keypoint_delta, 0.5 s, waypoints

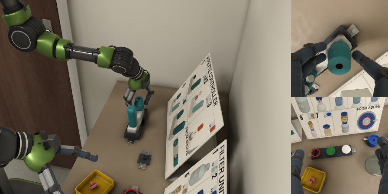R -148 582 440, 74 65 -19, -25 0 -97, 126, tips 0 -75 146, 12 74 147, -12 74 147. L -19 757 948, -1 100 -1, 87 1 50, 46, tips 0 32 145, 12 -31 147, -12 -31 147. Base. Camera 828, 1 60 80, 100 -1 0

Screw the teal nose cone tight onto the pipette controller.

R501500499499500501499501501i500500500m500500500 L499500500446500529560500472t500500500i500500500m500499500 B500500500
